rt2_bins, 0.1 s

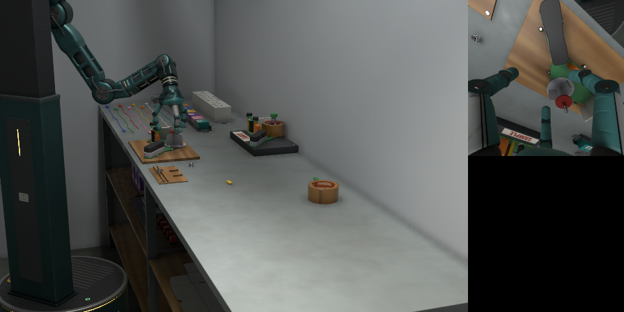R 192 -433 910, -1 0 -100, 68 74 -1, 92, tips 0 -59 153, 44 25 153, -46 26 153. Base. Camera -2023 -1818 1526, 86 43 -27, 45 -89 0

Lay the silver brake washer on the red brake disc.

0 117 124 125 128 128 127 129 128 131 128 126 127 124 130 127 125 128 128 128
